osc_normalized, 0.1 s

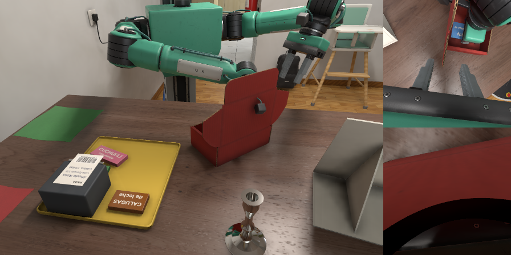R 621 67 29, -1 0 -100, 32 -95 0, 68. L 640 206 225, 13 -39 -91, -95 -32 0, 44. Base. Camera 1264 -242 504, -82 18 -54, 23 97 -2

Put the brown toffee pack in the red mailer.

[-0.007, 0.000, 0.130, 0.000, 0.000, 0.000, -0.23, 0.000, 0.000, 0.000, 0.000, 0.000, 0.000, 0.20, 0.000, 0.000, 0.000]
